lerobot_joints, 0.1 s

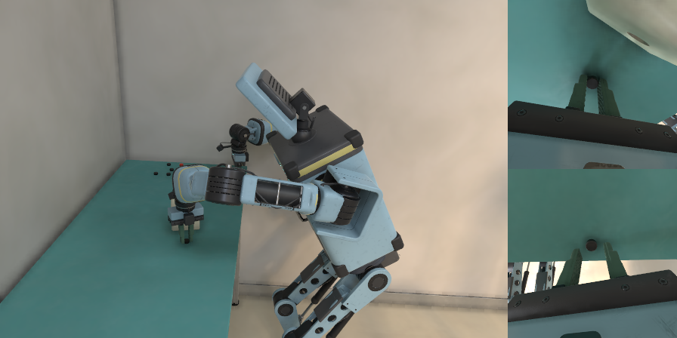R joints 141 111 -111 138 -96 95 26, 273 -455 37, 1 0 -100, 3 -100 0, 36. L joints 134 10 -117 90 -73 67 2, 499 16 16, -1 0 -100, -95 -31 0, 19. Torso joints 382. Base. Camera 477 1219 786, -15 -91 -39, -99 14 5
{"right_j1.pos": 141.4, "right_j2.pos": 111.0, "right_j3.pos": -111.4, "right_j4.pos": 138.1, "right_j5.pos": -96.0, "right_j6.pos": 95.3, "right_j7.pos": 26.3, "right_grip.pos": 33, "left_j1.pos": 134.2, "left_j2.pos": 9.5, "left_j3.pos": -116.8, "left_j4.pos": 90.3, "left_j5.pos": -73.2, "left_j6.pos": 66.9, "left_j7.pos": 1.5, "left_grip.pos": 17, "t1.pos": 382.2, "forward.pos": 0.0, "left.pos": 0.0, "turn_left.pos": 0.0}

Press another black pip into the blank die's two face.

{"right_j1.pos": 141.4, "right_j2.pos": 111.1, "right_j3.pos": -111.4, "right_j4.pos": 138.1, "right_j5.pos": -96.0, "right_j6.pos": 95.3, "right_j7.pos": 26.3, "right_grip.pos": 33, "left_j1.pos": 134.5, "left_j2.pos": 9.6, "left_j3.pos": -116.6, "left_j4.pos": 90.3, "left_j5.pos": -73.0, "left_j6.pos": 67.2, "left_j7.pos": 1.5, "left_grip.pos": 9, "t1.pos": 382.2, "forward.pos": 0.0, "left.pos": 0.0, "turn_left.pos": 0.0}
